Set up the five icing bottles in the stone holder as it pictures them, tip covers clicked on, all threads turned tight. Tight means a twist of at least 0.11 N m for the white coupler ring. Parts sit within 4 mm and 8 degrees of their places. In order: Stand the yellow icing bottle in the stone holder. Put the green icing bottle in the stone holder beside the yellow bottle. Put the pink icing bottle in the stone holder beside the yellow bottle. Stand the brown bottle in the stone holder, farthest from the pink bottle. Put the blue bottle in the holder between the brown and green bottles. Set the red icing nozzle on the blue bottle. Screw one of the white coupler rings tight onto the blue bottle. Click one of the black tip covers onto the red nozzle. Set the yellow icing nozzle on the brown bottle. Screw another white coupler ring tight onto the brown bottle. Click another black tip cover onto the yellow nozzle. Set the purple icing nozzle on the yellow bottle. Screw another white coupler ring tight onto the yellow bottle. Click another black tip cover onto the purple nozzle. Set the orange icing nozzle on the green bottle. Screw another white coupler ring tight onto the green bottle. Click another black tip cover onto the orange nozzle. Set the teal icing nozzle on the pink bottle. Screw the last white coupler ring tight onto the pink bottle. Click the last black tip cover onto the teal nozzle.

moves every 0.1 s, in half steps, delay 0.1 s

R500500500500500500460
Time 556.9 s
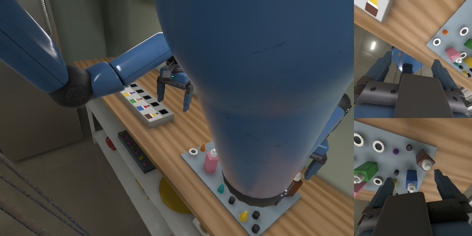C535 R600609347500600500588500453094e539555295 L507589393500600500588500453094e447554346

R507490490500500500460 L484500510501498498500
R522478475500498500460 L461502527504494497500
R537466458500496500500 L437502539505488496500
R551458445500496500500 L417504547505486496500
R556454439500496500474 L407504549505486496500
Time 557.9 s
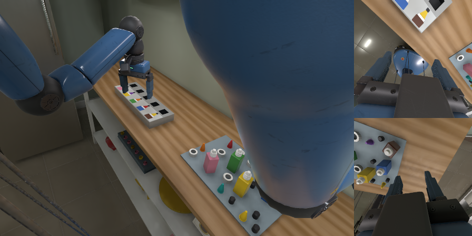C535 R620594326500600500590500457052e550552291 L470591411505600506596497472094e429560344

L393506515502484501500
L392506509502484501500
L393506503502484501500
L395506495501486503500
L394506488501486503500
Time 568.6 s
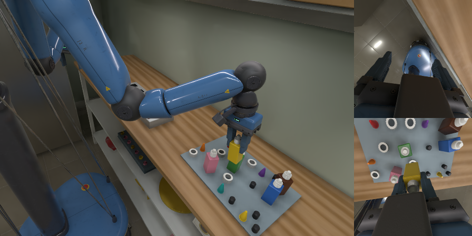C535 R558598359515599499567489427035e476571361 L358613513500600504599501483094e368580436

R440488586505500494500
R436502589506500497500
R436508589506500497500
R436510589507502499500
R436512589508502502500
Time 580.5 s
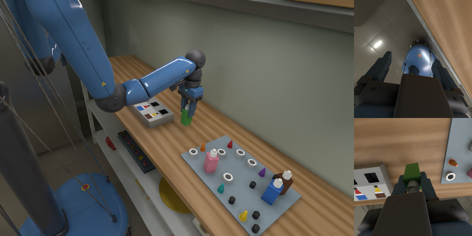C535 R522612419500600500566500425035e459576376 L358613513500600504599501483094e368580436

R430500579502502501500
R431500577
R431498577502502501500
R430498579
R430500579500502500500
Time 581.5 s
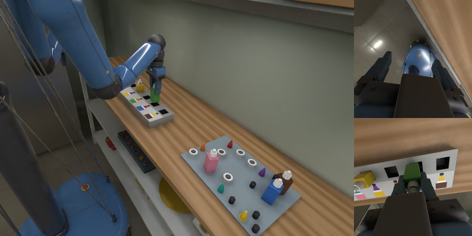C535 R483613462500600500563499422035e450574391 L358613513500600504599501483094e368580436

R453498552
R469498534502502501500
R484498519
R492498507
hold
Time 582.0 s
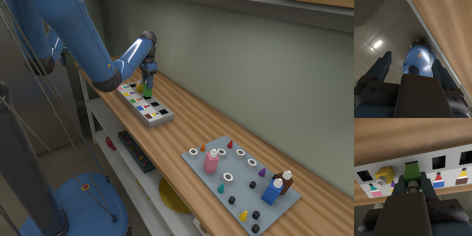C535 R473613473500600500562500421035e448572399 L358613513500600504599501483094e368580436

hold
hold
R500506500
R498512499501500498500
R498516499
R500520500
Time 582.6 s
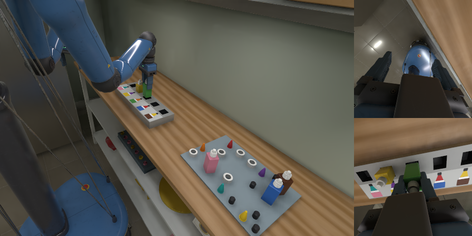C535 R473614473500600500562500421035e448572398 L358613513500600504599501483094e368580436

R501526498
R501530498
R500528500
R500520500
R498512499
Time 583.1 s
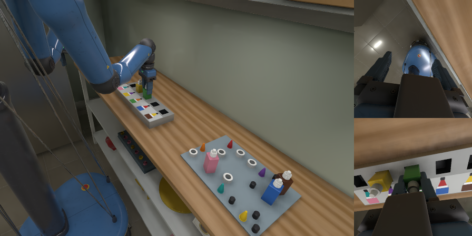C535 R473622473501600501562500421035e447572397 L358613513500600504599501483094e368580436

R498506499
R500502500
hold
hold
R500500500500500500517
hold
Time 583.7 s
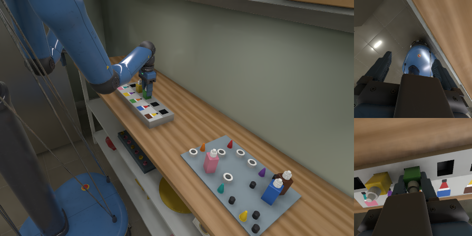C535 R473624473501600501562500421035e447573397 L358613513500600504599501483094e368580436

hold
hold
hold
hold
R500484500
R500458500
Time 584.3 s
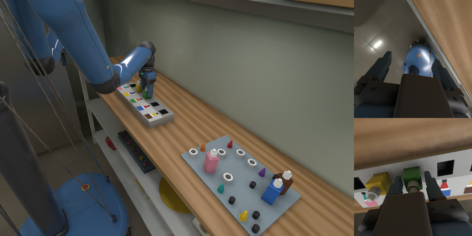C535 R473624473501600501562500421052e447572397 L358613513500600504599501483094e368580436

R502436496
R505424491502500501500
R517434475505502498500
R538458448508506497500
R552482426506510497500
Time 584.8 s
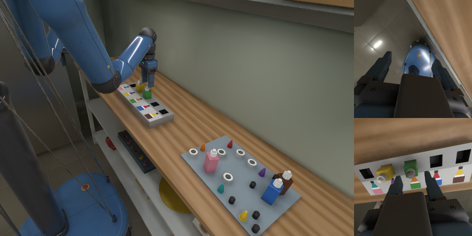C535 R474608470501600503561502421052e448573397 L358613514500600504599501483094e368580436

R557496417506510497500
R559500416505510496500
R559500416503510495500
R557502415500510496500
R557502415499510497500
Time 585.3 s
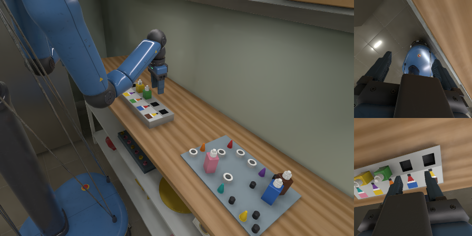C535 R490605448505599509554505416052e448578381 L358613513500600504599501483094e368580436

R557500415499510497500
R557502415500510496500
R558502413498510495500
R560500414497510496500
R557502415496510498500
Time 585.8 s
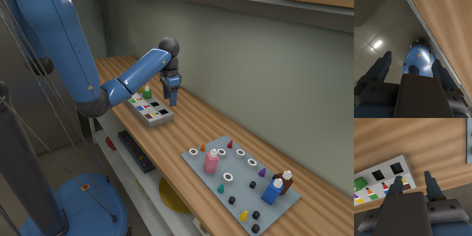C535 R506606425509599508546503411052e446579371 L358613513500600504599501483094e368580436

R557502415496510500500
R558500413496512500500
R558500413496512498500
R557502415496510498500
R558502413496510500500
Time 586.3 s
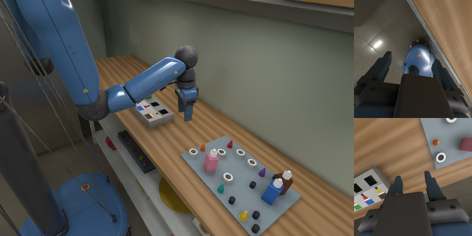C535 R522606401510599505536501407052e449579368 L358613513500600504599501483094e368580436

R558500413496510503500
R557500415496510503500
R557502415496510503500
R557504415495510504500
R547506425496510507500
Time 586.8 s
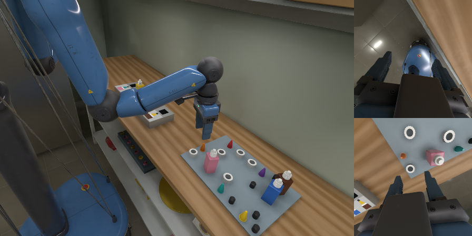C535 R538607377508600502527500404052e459577365 L358613513500600504599501483094e368580436

R536512444499508511500
R520514465499504511500
hold
hold
R499498502
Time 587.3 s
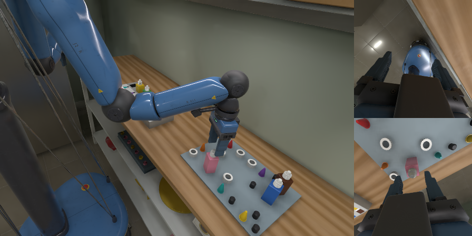C535 R546609364500600500522500402052e469574362 L359613513500600504599501483094e368580436

hold
R502510501
R501526503500502500500
R499544502
R499556502
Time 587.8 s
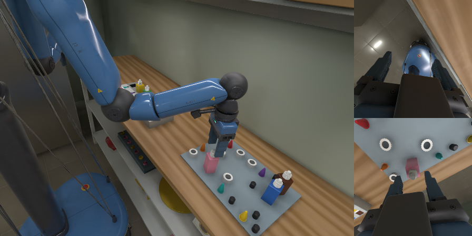C535 R546612364500600500521500402052e469574362 L358613513500600504599501483094e368580436

R500552500
R500538500500500500500
R500522500
hold
hold
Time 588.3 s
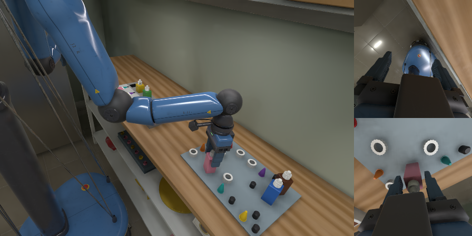C535 R546624364500600500521500402052e467575362 L358613513500600504599501483094e368580436

hold
R498500499500500500480
hold
hold
hold
hold
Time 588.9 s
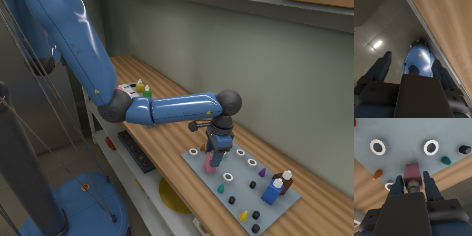C535 R546624364500600500521500402039e466575362 L358613513500600504599501483094e368580436

hold
R494486508
R484466523500498500495
R472452542500496500500
R460444560501494498500
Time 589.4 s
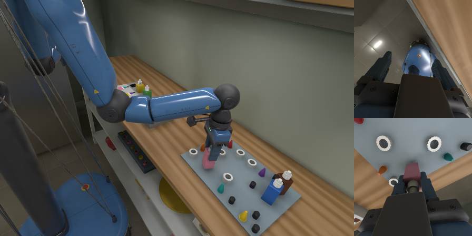C535 R543619368500600500522500402035e465576363 L359613513500600504599501483094e368580436

R450450575500492496500
R444466582502492492500
R443478585505492491500
R444482586505492491500
R444482586505494494500
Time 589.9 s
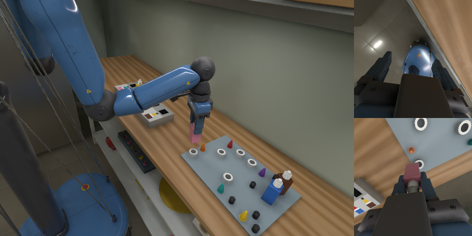C535 R529609389507600502529499404035e455578367 L358613513500600504599501483094e368580436

R442482587505494494500
R442482587507492495500
R442484587507492495500
R443484590508492497500
R443482590508492497500
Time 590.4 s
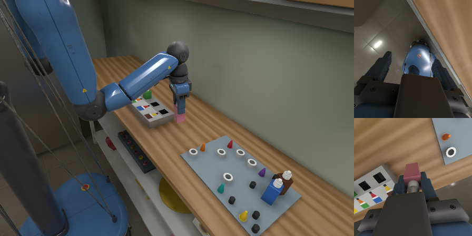C535 R513604413513599507536502407035e446580368 L358613513500600504599501483094e368580436

R442482587507492499500
R442482587507492499500
R441482589509492500500
R441482589508492502500
R441482589506492501500
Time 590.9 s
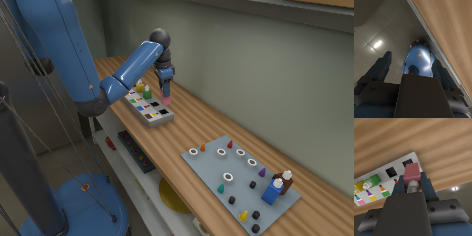C535 R497600437513598515543508410035e445579372 L358613513500600504599501483094e368580436

R440482590506492501500
R441484589504492505500
R441486589503492506500
R441490589500492504500
R439492588498492504500
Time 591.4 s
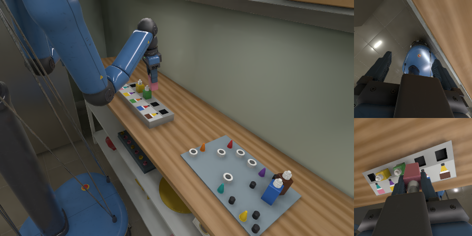C535 R480596461509598518549512414035e446577385 L358613513500600504599501483094e368580436

R439494588495492504500
R438498585493492505500
R439498583490494506500
R441498584490494506500
R442500582491492504500
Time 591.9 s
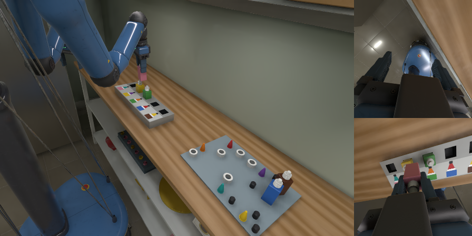C535 R463595485503599511554508416035e445569404 L358613513500600504599501483094e368580436

R441502580489492503500
R452518567489494503500
R467544546490494502500
R479564527493494501500
R486566518497494501500
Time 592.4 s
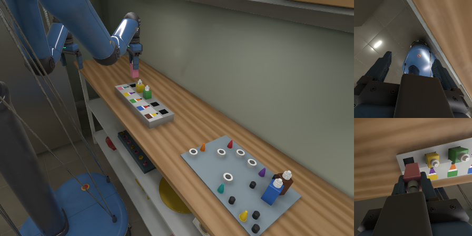C535 R450602502500600501560500420035e442557422 L358613514500600504599501483094e368580436

R494554512500496500500
R497534505500498500500
R498516504
hold
hold
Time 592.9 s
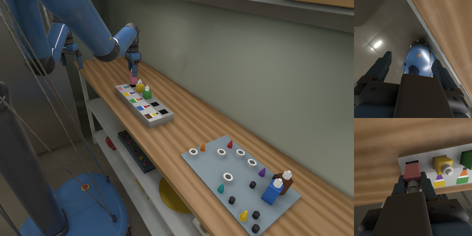C535 R448613505500600500562500421035e441554425 L358613513500600504599501483094e368580436

hold
R501500498
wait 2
R501504498
R499512497501500498500
R499518497
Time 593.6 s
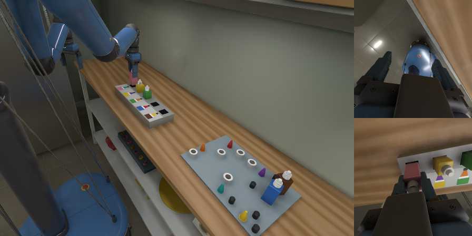C535 R448614504500600500562500421035e441554425 L358613513500600504599501483094e368580436

R498520499
R500524500
R500530500
R500528500
R500520500
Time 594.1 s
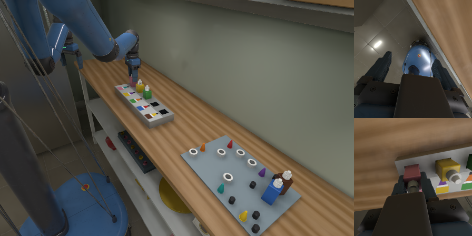C535 R448621504501600500562499421035e441555425 L358613513500600504599501483094e368580436

R500512500
R500506500
hold
hold
R498500499500500500517
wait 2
R501500498
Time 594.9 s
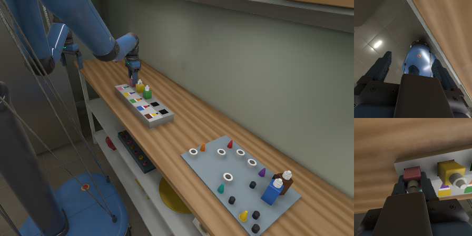C535 R448624504501600500562500421035e441554425 L358613513500600504599501483094e368580436

hold
R500500500
R500486500
R500458500
R502436496
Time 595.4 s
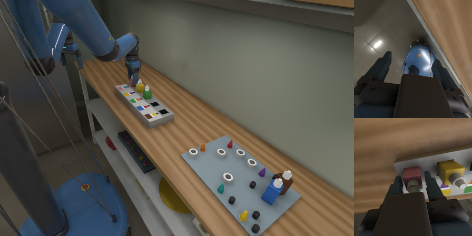C535 R448623504501600500562500421052e441554425 L358613513500600504599501483094e368580436

R505426494499498502500
R522436480499494502500
R546460459499488502500
R563484443500484500500
R574496435498482499500
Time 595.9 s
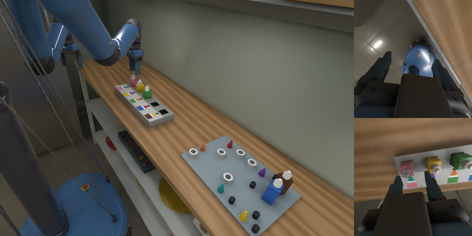C535 R453607500500600500565500424052e443558421 L358613514500600504599501483094e368580436

R578502432498482499500
R577504434500482500500
R574506435500480500500
R574506435498480499500
R575510433498482499500
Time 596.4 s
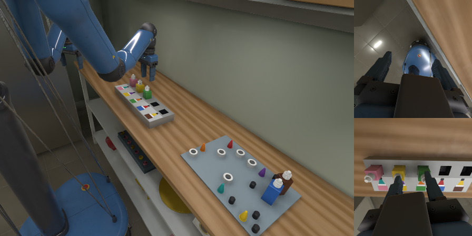C535 R474607482500600501578501437052e450567407 L358613513500600504599501483094e368580436

R575512433498482499500
R574516435500482500500
R573520437500482500500
R573524437498480499500
R572524438498480499500
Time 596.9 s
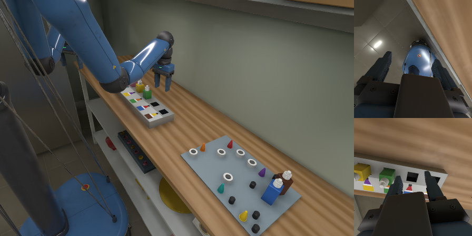C535 R495611463499600500588501452052e456571396 L358613513500600504599501483094e368580436

R564522445500484500500
R550518456500488500500
R531512471499492497500
R513504489
hold
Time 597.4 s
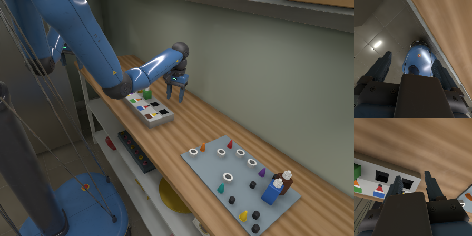C535 R510616450500600500594500465052e460572390 L358613513500600504599501483094e368580436

R499498502500500500500
hold
B500497500
B500489500
B500479500
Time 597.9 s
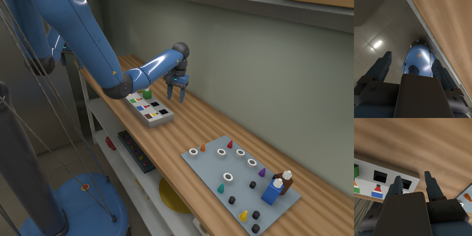C535 R511616450500600500594500465052e460572390 L358613513500600504599501483094e368580435

B499468500
B499459499
B499452499
B500448499
B500446500
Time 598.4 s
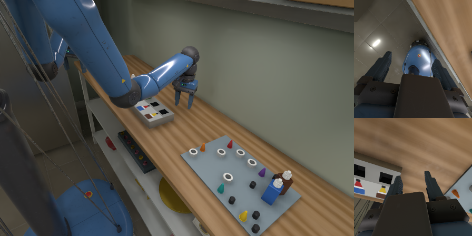C535 R522616435500600500594500465052e471572375 L370613499500600504599501483094e380580421

B500446500
B499447500
R497500501 B499451499
B500457499
B500465500
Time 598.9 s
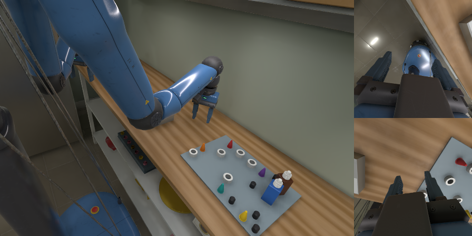C535 R541616412500600500594500465052e490572352 L389613476500600504599501483094e398580398

B500475500
B500486500
hold
hold
hold
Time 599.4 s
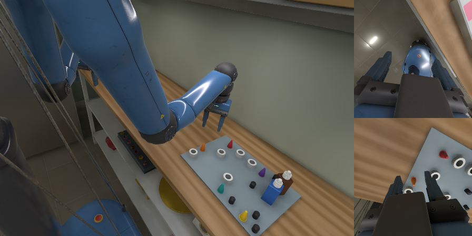C535 R549616402500600500594500465052e497572343 L397612466499600505599501483094e406580388

hold
hold
hold
hold
hold
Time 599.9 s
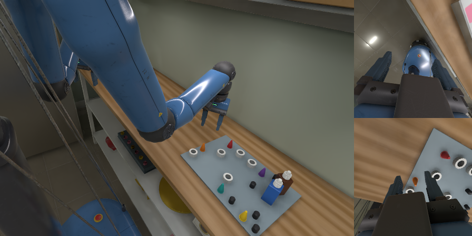C535 R548616403500600500594500465052e497572343 L396613466500600504599501483094e406580389

hold
hold
R522496480500494500500
R546494459500488500500
R564492441500486500500
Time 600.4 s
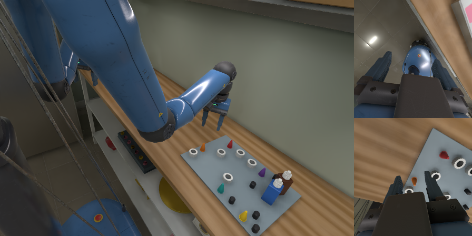C535 R550616401500600500594500467052e498572342 L396613467500600504599501483094e406580389

R573490432500482500500
R577488429500480500500
R577488429500482500500
R577488429498482499500
R578488428498480499500
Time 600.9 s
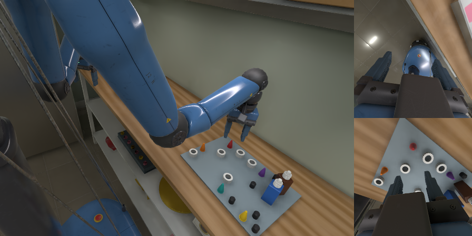C535 R570613383499600500598501483052e506571338 L396613466500600504599501483094e406580389

R578488428500480500500
R579488430501482498500
R577490429499482497500
R578490428498480499500
R577492429500480500500
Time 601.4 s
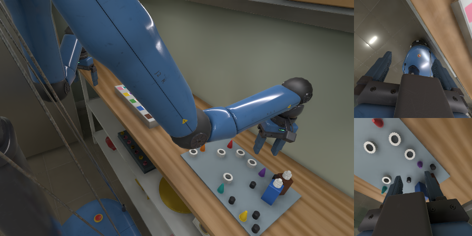C535 R591610363500600500600500501052e519566333 L397613466500600504599501483094e406580389

R575494433500482500500
R561496444498486499500
R544498458499490497500
R523500478501494498500
R505498494
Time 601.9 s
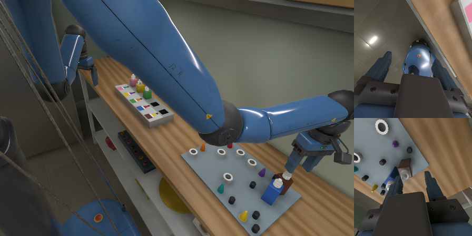C535 R609609347500600500599500516052e532557328 L397613466500600504599501483094e406580389

hold
hold
hold
hold
R500498500500516500500
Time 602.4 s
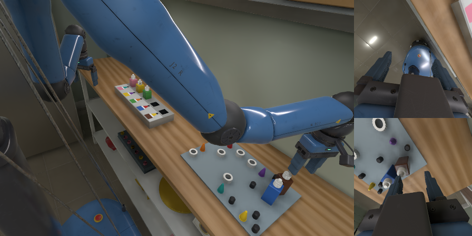C535 R610609346500600500599500517052e533557328 L396613467500600504599501483094e406580389

R497496501500532500500
R495496502500536500500
R493498501500538500500
R491500500500538500500
R493500501500536500500
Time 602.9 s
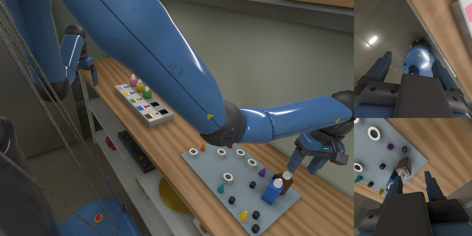C535 R609609346500600500600500491052e532558328 L396613466500600504599501483094e406580389

R493500501500536500500
R493500501500538500500
R493500501500538500500
R495500502500536500500
R493500501500536500500
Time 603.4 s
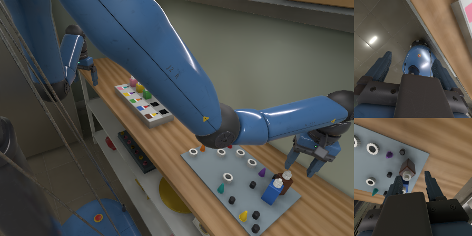C535 R607609346500600500590500456052e530559328 L396613466500600504599501483094e406580389

R493500501500538500500
R494500499500538500500
R494500499500536500500
R493500501500536500500
R493500501500536500500
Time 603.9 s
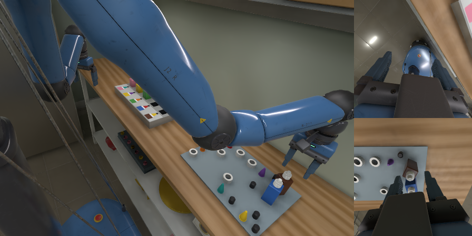C535 R606609346501600500569499427052e528560328 L396613466500600504599501483094e406580389

R493500501500536500500
R493500501502538501500
R493500501502538501500
R496502500500536500500
R496502500500536500500
